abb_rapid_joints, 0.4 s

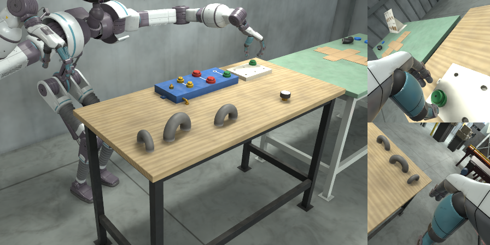R joints 13 76 69 127 90 -102 24, 460 -519 1129, 0 0 -100, 100 0 0, 119, tips 21 -14 152, 30 130 154, 6 130 155. L joints 115 74 -72 88 56 -79 59, 787 661 939, -1 0 -100, -71 -70 0, 54, tips 21 -21 153, 34 -95 155, 9 -96 155. Torso joints 310. Base. Camera 1589 -1395 1640, -47 74 -48, 84 54 2
T_ROB_R: MoveAbsJ [13.1,75.7,69.1,127.0,89.8,-102.1,24.1], vmax, fine, tool0;
T_ROB_R: g_MoveTo 119.0;
T_ROB_R: Set_thumb [21.3,-13.5,151.9];
T_ROB_R: Set_index [30.0,129.6,153.6];
T_ROB_R: Set_middle [5.7,130.2,154.5];
T_ROB_L: MoveAbsJ [114.8,74.0,-71.9,88.1,55.7,-78.9,58.8], vmax, fine, tool0;
T_ROB_L: g_MoveTo 54.4;
T_ROB_L: Set_thumb [21.5,-20.6,153.2];
T_ROB_L: Set_index [33.9,-94.9,154.8];
T_ROB_L: Set_middle [9.5,-95.9,154.9];
Set_torso [309.8];
Set_base [0.0,0.0,0.0];

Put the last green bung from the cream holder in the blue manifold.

T_ROB_R: MoveAbsJ [13.2,75.8,69.2,126.9,90.0,-102.2,24.1], vmax, fine, tool0;
T_ROB_L: MoveAbsJ [114.9,74.2,-76.0,88.4,55.3,-75.5,61.4], vmax, fine, tool0;
T_ROB_L: g_MoveTo 53.5;
T_ROB_L: Set_thumb [21.5,-21.5,153.2];
T_ROB_L: Set_index [33.9,-94.0,154.8];
T_ROB_L: Set_middle [9.5,-94.4,154.9];
Set_torso [308.4];
